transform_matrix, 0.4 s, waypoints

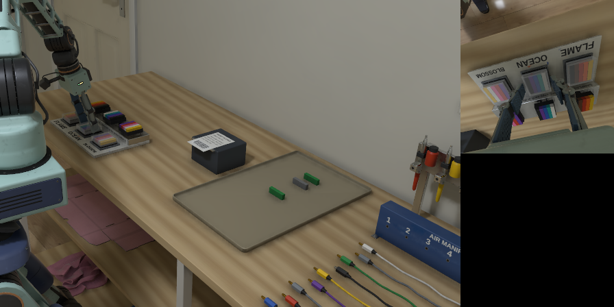R 385 488 809, 26 2 -97, -8 100 0, 64. Base. Camera -224 -1047 1533, 54 71 -45, 81 -58 6
matrix: -0.964 -0.077 0.256 0.385 -0.075 0.997 0.017 0.488 -0.256 -0.003 -0.967 0.809; gripper: 0.064
base: 0.000 0.000 0.000

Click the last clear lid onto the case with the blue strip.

matrix: -0.996 -0.078 0.032 0.387 -0.078 0.997 0.003 0.489 -0.032 0.000 -0.999 0.810
